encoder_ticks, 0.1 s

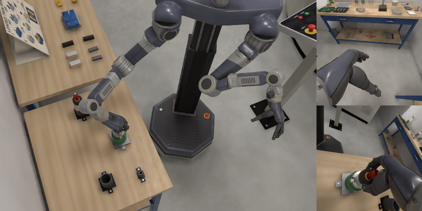R joints 60 46 -45 62 67 -108 -102, 437 -383 974, 0 0 -100, 1 100 0, 42, tips 15 19 124, 24 76 125, 6 75 125, -10 40 64, -21 39 57. L joints -43 51 76 134 -29 -99 5, 425 286 1154, 40 -38 -83, -56 -82 10, 96, tips 15 12 123, 21 -106 124, 4 -106 125, -13 -107 122, -28 -104 102. Torso joints 724. Base. Camera 1043 -180 2366, -48 -1 -88, -13 99 6
2735,2571,1541,2759,2808,816,884,42,15,19,124,24,76,125,6,75,125,-10,40,64,-21,39,57,1561,2626,2907,3573,1719,918,2109,96,15,12,123,21,-106,124,4,-106,125,-13,-107,122,-28,-104,102,724,0,0,2048

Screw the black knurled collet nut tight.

2771,2517,1570,2833,2780,860,1008,27,19,57,111,22,54,120,6,54,118,-10,40,61,-20,40,56,1562,2626,2908,3573,1720,917,2107,96,15,12,123,21,-106,124,4,-106,125,-13,-107,122,-28,-104,102,724,0,0,2048
